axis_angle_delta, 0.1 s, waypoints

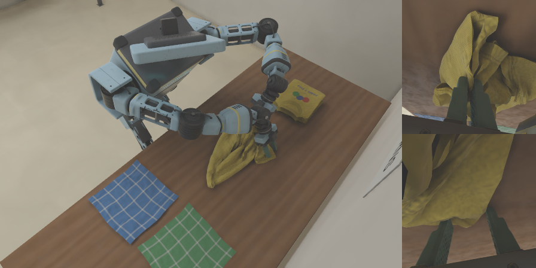R 642 137 799, 49 3 -87, -4 100 1, 44. L 489 183 848, -8 -56 -83, 99 -14 0, 6. Base. Camera 879 -669 1903, -39 47 -79, 74 67 4

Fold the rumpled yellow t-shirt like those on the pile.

right position: 0.0 0.0 -0.4; rotation: -0.78 0.61 -0.11 0.5
left position: 0.0 -0.1 0.1; gripper: 0.7
